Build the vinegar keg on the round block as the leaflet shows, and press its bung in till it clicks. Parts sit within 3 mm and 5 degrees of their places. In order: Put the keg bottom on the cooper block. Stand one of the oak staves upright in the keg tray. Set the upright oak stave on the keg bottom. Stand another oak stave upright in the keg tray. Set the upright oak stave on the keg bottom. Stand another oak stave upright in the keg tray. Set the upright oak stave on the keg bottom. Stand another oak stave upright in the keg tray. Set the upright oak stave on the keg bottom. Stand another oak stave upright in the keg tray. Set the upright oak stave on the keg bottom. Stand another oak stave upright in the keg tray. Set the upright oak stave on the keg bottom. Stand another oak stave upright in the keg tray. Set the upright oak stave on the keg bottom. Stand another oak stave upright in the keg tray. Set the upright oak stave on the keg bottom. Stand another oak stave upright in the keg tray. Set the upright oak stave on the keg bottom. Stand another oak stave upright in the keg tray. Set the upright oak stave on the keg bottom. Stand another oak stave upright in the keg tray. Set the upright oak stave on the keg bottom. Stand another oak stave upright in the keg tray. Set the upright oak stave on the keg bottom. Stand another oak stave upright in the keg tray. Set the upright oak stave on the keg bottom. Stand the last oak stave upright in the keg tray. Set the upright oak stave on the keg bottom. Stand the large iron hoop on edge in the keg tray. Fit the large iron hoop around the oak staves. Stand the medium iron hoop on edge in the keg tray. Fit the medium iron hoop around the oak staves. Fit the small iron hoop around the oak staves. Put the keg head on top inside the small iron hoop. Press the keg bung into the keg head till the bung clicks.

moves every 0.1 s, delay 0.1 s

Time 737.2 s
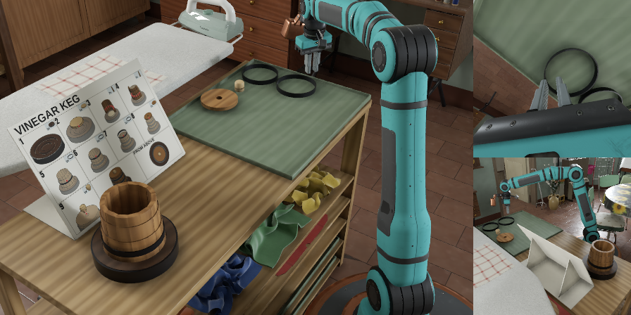C537 R565719660502600503408503461017

R509511514498502502500
R505505508
R503502503499501500500
R501500501
hold
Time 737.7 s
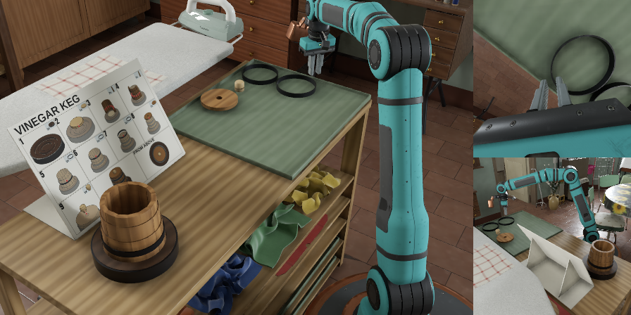C537 R569723666500600500407500463017

hold
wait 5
R499498497
hold
hold
hold
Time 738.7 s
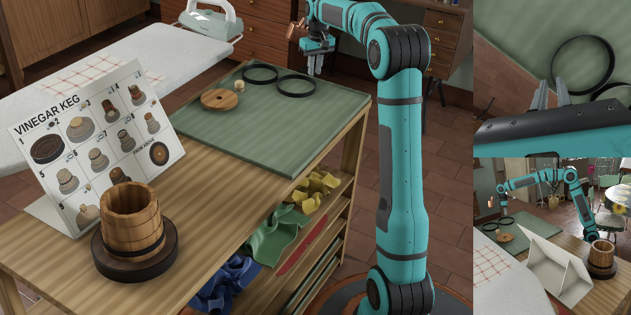C537 R568723666500600500407500463017

hold
R500508499
R500518499
R500525499
R500524499
R500516498
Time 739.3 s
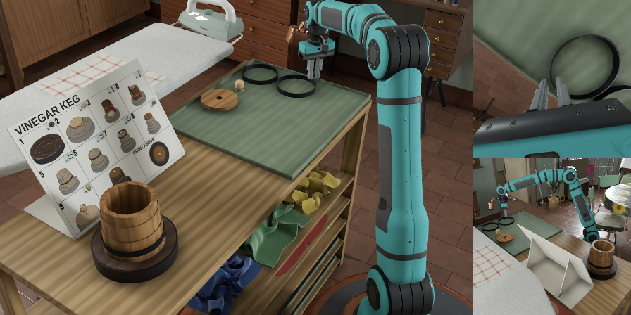C537 R568728666500600500407500463017

R500508498
hold
hold
R500498499501500500483
hold
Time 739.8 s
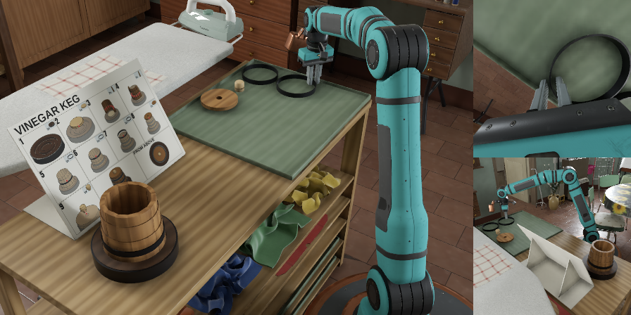C537 R568733666500600500407500463017

hold
hold
hold
hold
R501486499
R500473498
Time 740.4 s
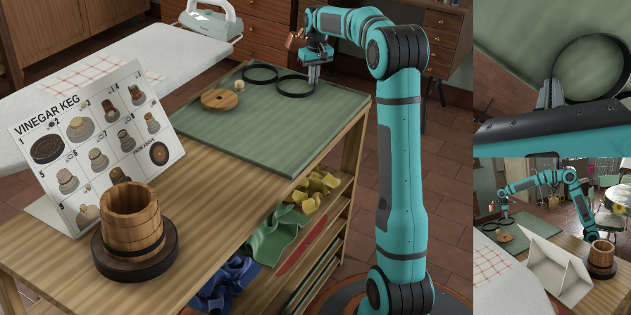C537 R568733666500600500407500463003

R499459491502499496500
R498455483505499492500
R497459473508498486500
R495466466510497483500
R495474461511497480500
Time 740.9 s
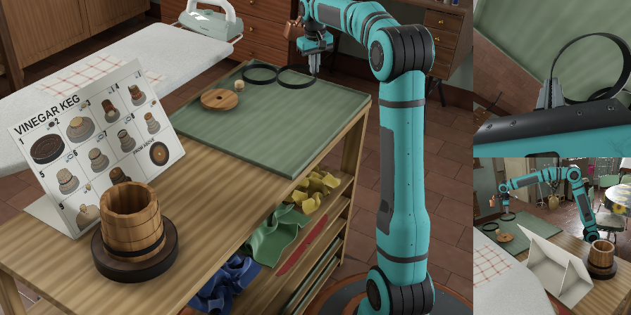C537 R567718660510599506408512462003

R493477460512497479500
R493478459512497479500
R492478458512497479500
R491479457512497480500
R490480457512497480500
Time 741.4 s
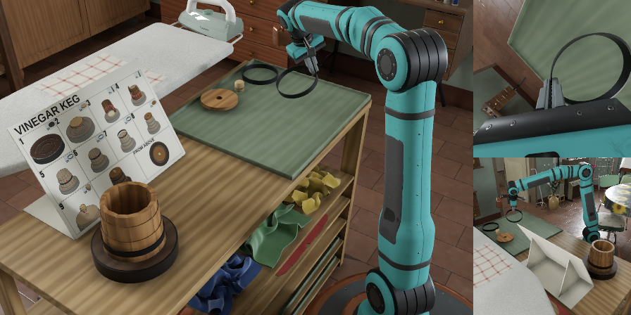C537 R565710644538590523418544463003

R489481457511497480500
R489481457511497479500
R488481456511497479500
R488482455512497479500
R487483454512497479500
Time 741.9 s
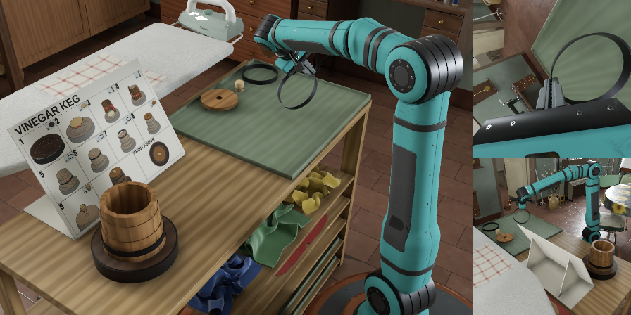C537 R560702627560570538436571469003

R487484455512497479500
R486484455512497479500
R486485454512497479500
R486486454512497479500
R486487453512497479500
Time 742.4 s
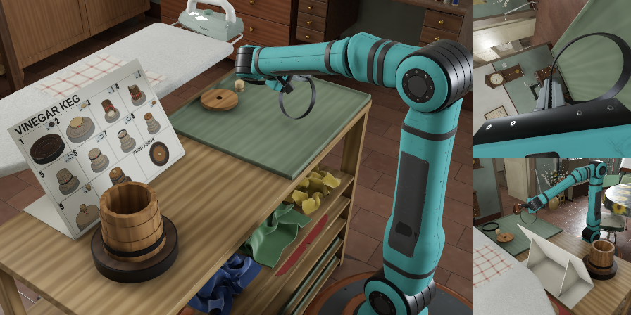C537 R554696609575543551462590480003

R486488453512498479500
R485490454512498479500
R486495455511498480500
R487501459510498482500
R491511470507499487500
